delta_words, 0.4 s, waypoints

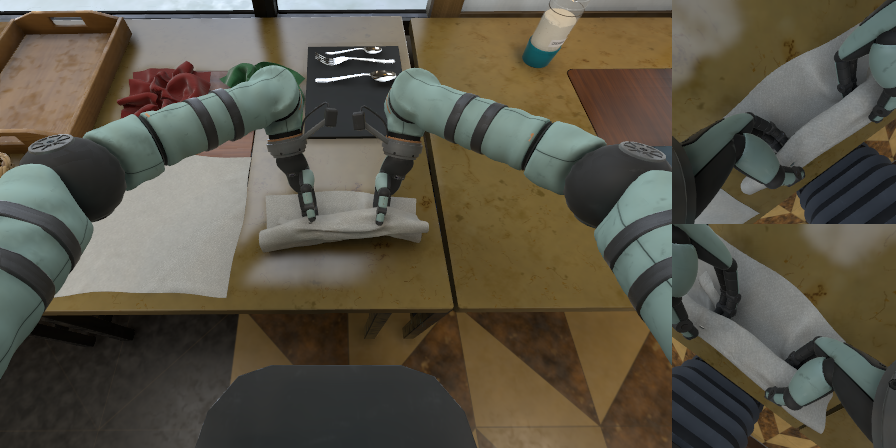R 73 494 260, -20 17 -97, 0 98 18, 12, tips 13 22 105, 18 47 106, 4 45 105. L -41 495 266, 23 19 -95, 0 -98 -20, 30, tips 13 -18 104, 18 -61 105, 3 -61 105. Base. Head 0 52. Camera 542, 0 89 46, 100 0 0

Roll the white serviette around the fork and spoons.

R right 0 tipaway 0 close 11t501514496i499489496m500497499 L left 5 up 9 away 19 tipaway 6 open 1t500500500i500500500m500500500 B500500500
